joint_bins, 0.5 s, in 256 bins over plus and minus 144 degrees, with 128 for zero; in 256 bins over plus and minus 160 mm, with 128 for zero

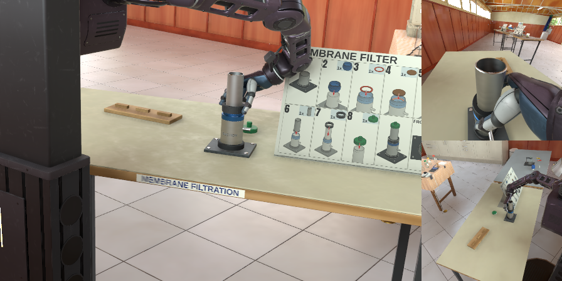R joints 82 34 -124 57 -17 68 111, 475 -145 917, -55 18 -82, 31 95 0, 67, tips 13 0 105, 20 79 105, 5 79 105, -8 34 55, -18 33 50. Torso joints 743. Base. Camera -882 -878 1342, 82 48 -32, 52 -85 5

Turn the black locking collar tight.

128 128 128 128 128 128 128 193 128 133 128 128 124 128 128 123 128 128 128 128 128 128 128 128 128 128 128
